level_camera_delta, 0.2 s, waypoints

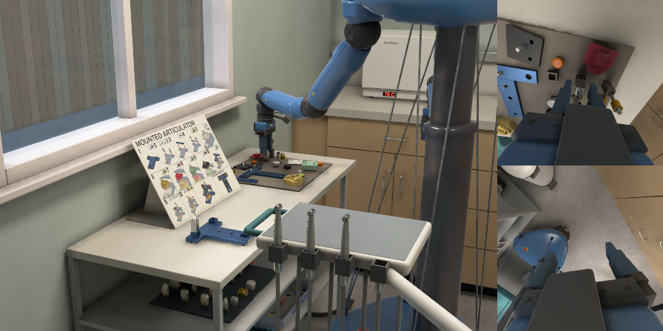R 771 680 2658, 0 100 0, 82 0 57, 94. L 63 706 2547, 0 100 -1, 44 1 90, 34. Base. Camera 1563, 0 29 96, 100 1 0

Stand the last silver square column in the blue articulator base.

R500500500 L500505500500500500500 B500500500
